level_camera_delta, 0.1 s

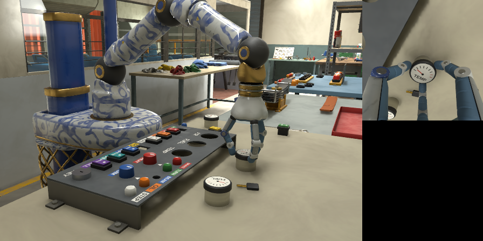R 172 277 779, 0 100 0, 93 0 -38, 55, tips 0 -35 147, 30 18 147, -31 18 147. Base. Camera 322, 0 24 97, 100 -1 0

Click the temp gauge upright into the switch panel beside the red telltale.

R500493500500500500483t500508498i489493496m512493496
